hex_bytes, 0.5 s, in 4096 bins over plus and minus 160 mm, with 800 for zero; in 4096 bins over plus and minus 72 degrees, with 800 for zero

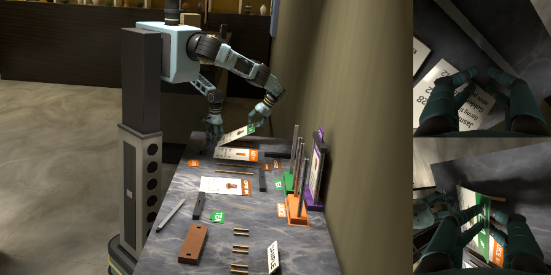R 270 682 2128, -51 86 5, 86 51 -9, 0, tips 18 -6 130, 19 10 131, -19 10 131, -19 -6 130. L 75 757 2118, 1 100 0, -62 0 79, 13, tips 18 15 131, 19 -15 131, -19 -20 133, -19 15 131. Base. Camera 782, 2 34 94, 100 -5 0

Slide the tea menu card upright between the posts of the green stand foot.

7EC6466946057F97F5FFF80080080080080080080080080080080080097D96D6D9800800800DFA8008008008008008008008EF7C78008008008007FE7FF
